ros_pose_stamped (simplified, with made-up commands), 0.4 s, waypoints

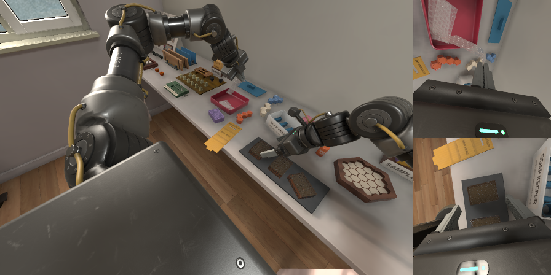R 511 167 81, -2 53 -84, 100 4 0, 101. L 650 468 188, 64 -4 -77, 77 -4 64, 1. Base. Camera 100 61 520, 42 51 -75, 77 -64 0
right_pose: {position: {x: 0.5113, y: 0.1670, z: 0.0806}, orientation: {x: -0.665, y: -0.693, z: -0.192, w: 0.202}}
right_gripper: {position: 0.1010}
left_pose: {position: {x: 0.6497, y: 0.4685, z: 0.1879}, orientation: {x: 0.684, y: 0.646, z: 0.232, w: 0.247}}
left_gripper: {position: 0.0009}
base: {forward: 0.0000, left: 0.0000, turn_left: 0.000}

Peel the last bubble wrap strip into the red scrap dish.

right_pose: {position: {x: 0.5114, y: 0.1667, z: 0.0806}, orientation: {x: -0.665, y: -0.693, z: -0.193, w: 0.202}}
left_pose: {position: {x: 0.6624, y: 0.5169, z: 0.1355}, orientation: {x: 0.669, y: 0.657, z: 0.243, w: 0.249}}
left_gripper: {position: 0.0000}
base: {forward: -0.0002, left: 0.0000, turn_left: 0.000}
